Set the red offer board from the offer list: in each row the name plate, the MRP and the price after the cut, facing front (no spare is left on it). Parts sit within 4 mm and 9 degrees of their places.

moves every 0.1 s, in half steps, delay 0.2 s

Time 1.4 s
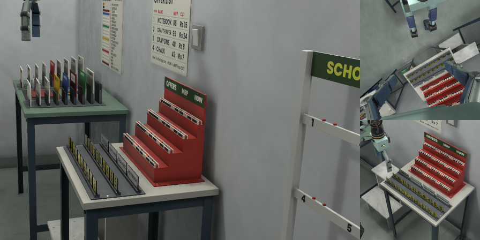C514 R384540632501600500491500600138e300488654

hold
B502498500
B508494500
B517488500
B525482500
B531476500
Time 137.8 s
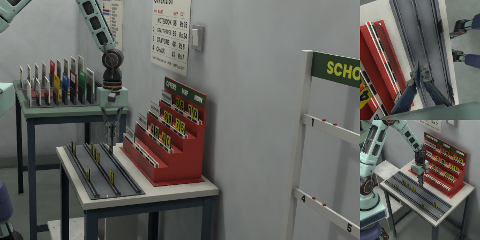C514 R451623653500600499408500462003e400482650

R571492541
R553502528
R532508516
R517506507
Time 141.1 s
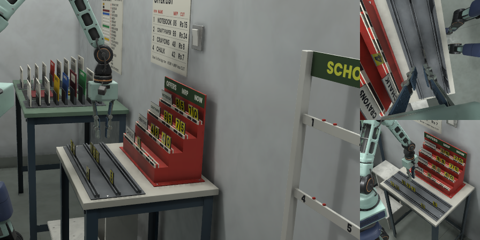C514 R432626669501600499408501462021e391479658

R490518501e510510503
R497508501e506506501
R500502500e503502499
Re503500499
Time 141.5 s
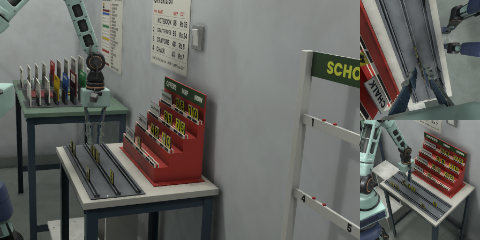C514 R429631669500600500407500462021e392481659

hold
hold
R502508501
R502518501
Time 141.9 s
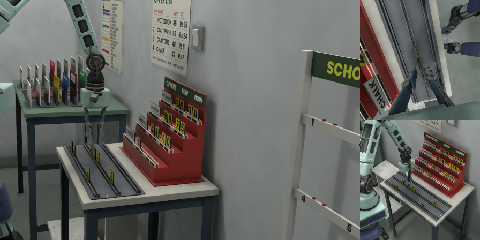C514 R429631669500600500407500462021e392481659

R502530501
R500534500
R500528500
R499516502
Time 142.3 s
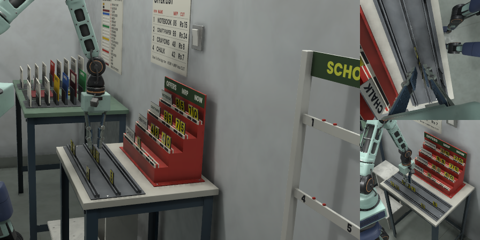C514 R429636669500600500407500462021e396485660

R500506500
hold
hold
R500500500500500500479
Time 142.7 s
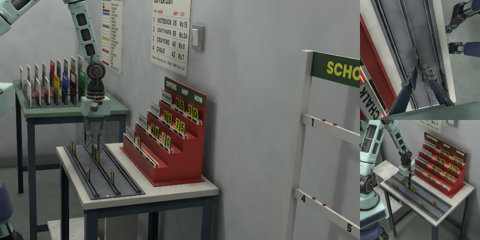C514 R429638669500600500407500462021e398487660

hold
hold
hold
hold
hold
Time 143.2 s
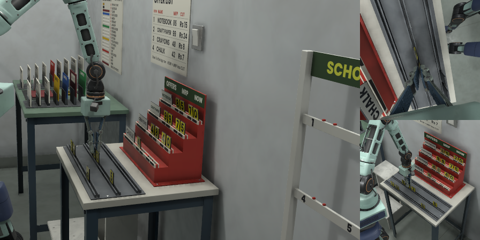C514 R429639669500600500407500462003e398487660

R500498500
R500486500
R500470500
R500452500
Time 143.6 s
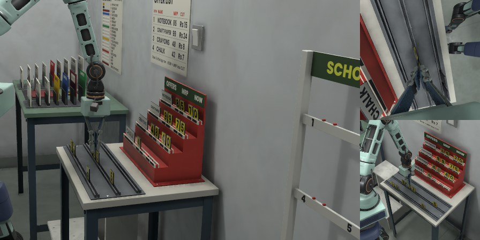C514 R429638669500600500407500462003e397486660

R501440498
R514442492
R530448485
R553456473
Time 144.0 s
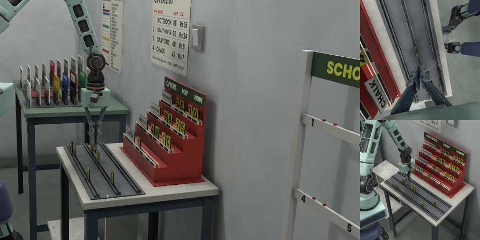C514 R429627669500600500407500462003e390478657

R573464461e512498479
R588474456
R591482458
R596492461
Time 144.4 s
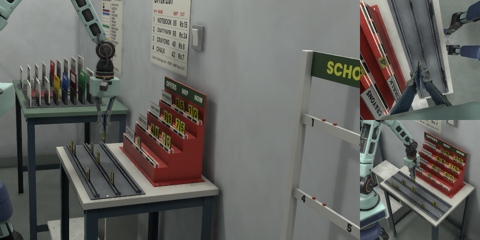C514 R442618662500600500408500462003e393477652

R596500465
R587510477
R574516487
R552518498e532536509
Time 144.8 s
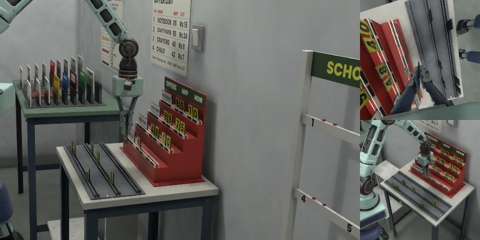C514 R463616655499600499408499462003e404484648

R533514503e519526511
R516508505e508512507
R508504502e503504502
Re502502501
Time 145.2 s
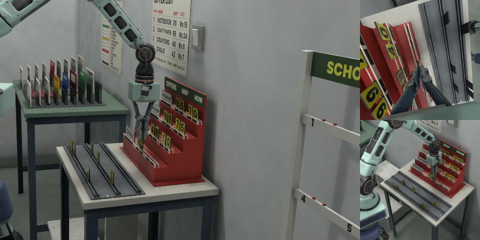C514 R473620654500600499408499462003e409490650

hold
hold
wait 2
R500506500
R500514500498500499500
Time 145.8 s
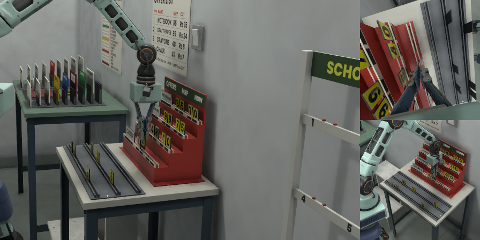C514 R474620655500600499408500462003e409491650

R500518500
R499518502
R500516500
R500514500500500500510
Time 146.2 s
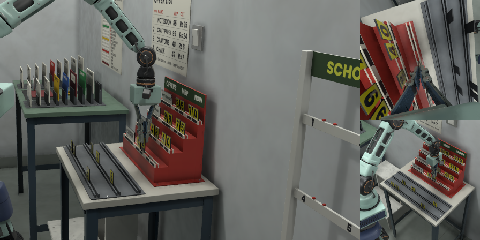C514 R474623655501600499408500462003e410492651

R500508500500500500506
hold
hold
R500498500
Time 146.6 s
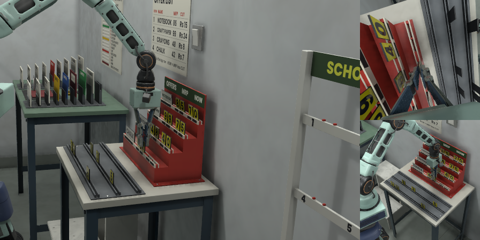C514 R474625655501600499408500462012e411494651

R500486500
R500474500
R495462501
R486458501
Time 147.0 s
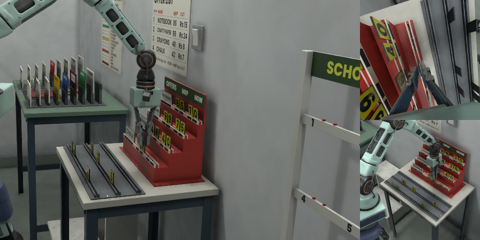C514 R474623655501600499407500462012e410492650

R464468502
R440484504500500500509
R417502508
R404516510
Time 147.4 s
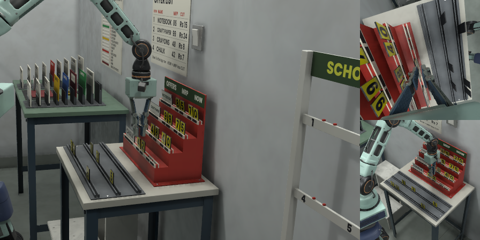C514 R466616655501600499408501462013e403484649

R400528509501500503500e465476508
R403534509e473486510
R414540506e487494511
R428542505
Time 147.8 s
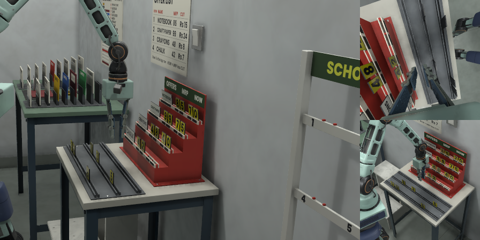C514 R445621657501600499407500462021e396479650

R453538505
R476530502
R491518499
hold
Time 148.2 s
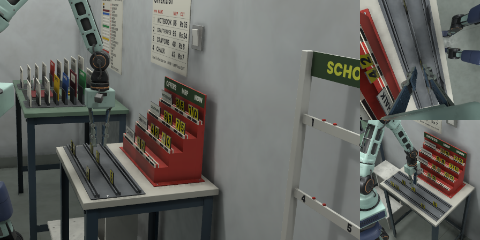C514 R434629657500600499408500462021e397480652

R500502500
hold
hold
hold
R499508502
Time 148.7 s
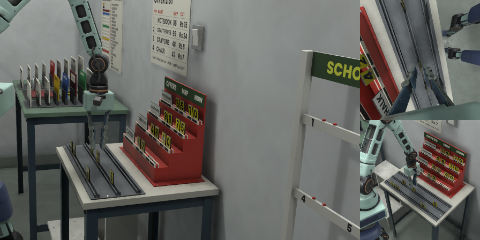C514 R434631657500600499407500462021e398481652

R499518502501500498500
R502530501
R501534498
R500528500
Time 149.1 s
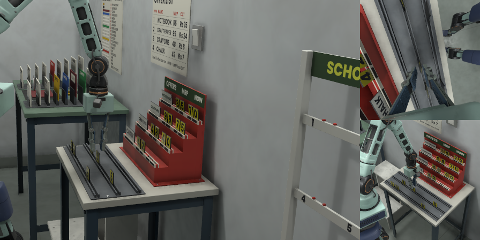C514 R434634657501600500407501462021e400483652

R500516500
R502506501
R500502500
hold
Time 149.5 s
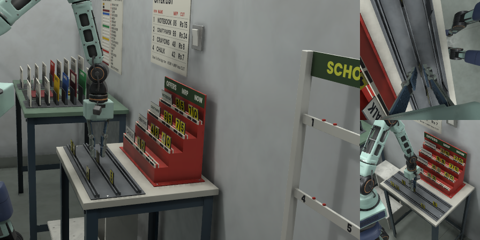C514 R434639657501600500407501462021e403486653

R500500500500500500479
hold
hold
hold
hold
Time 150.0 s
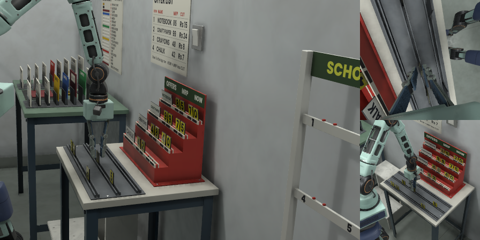C514 R434639657501600500407501462009e403486652

hold
R500498500
R500488500
R501476498
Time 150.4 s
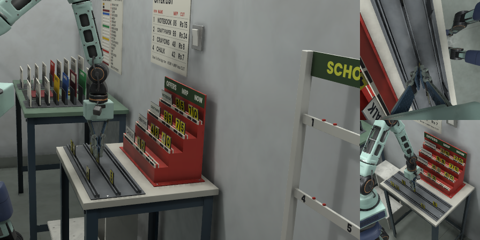C514 R434639657501600500407501462003e403486652

R514462492
R531454483
R556452470e491484483
R575456458499500502500
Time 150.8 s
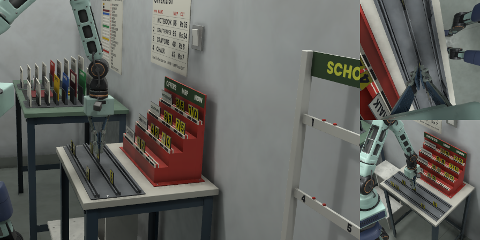C514 R436632656501600500408501462003e400481650

R585462452
R591468451
R594474453
R595480455
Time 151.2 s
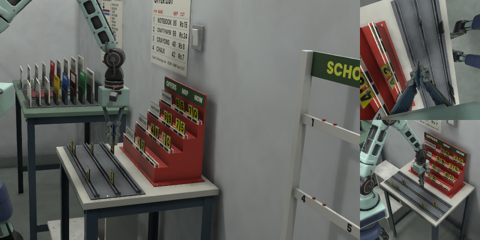C514 R453623647500600499408500462003e403481645

R589490461e538534487
R582496469
R563502483
R539506492
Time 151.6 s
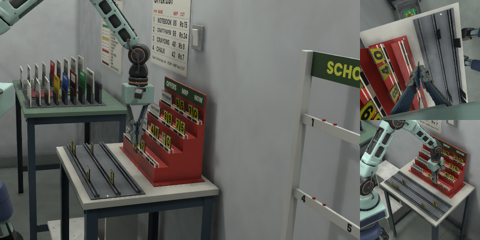C514 R473619639499600499408499462003e412488641

R519506499
R508504502
R503502502
hold
